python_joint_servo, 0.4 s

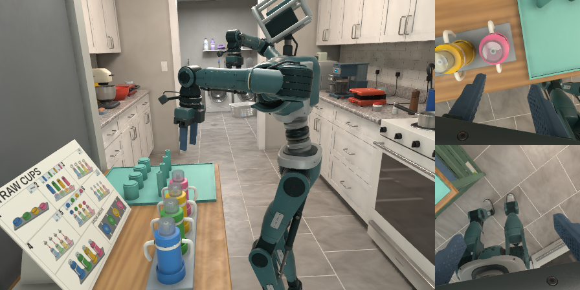R joints 127 46 -91 121 -55 98 -103, 316 -156 371, 0 0 -100, 0 -100 0, 110. L joints 74 120 -67 126 -79 85 9, 242 485 243, 12 0 -99, 1 -100 0, 54. Torso joints 473. Base. Camera -205 1281 522, 38 -87 -30, -92 -39 -3
right.servo_j([2.214, 0.811, -1.595, 2.109, -0.957, 1.716, -1.802])
right.gripper.move(0.110)
left.servo_j([1.289, 2.098, -1.174, 2.202, -1.386, 1.491, 0.150])
left.gripper.move(0.054)
torso.move(0.473)
base.move(0.000, 0.000, 0.000)

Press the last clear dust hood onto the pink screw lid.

right.servo_j([2.216, 0.811, -1.594, 2.108, -0.955, 1.717, -1.802])
left.servo_j([1.282, 2.039, -1.054, 2.200, -1.310, 1.695, 0.226])
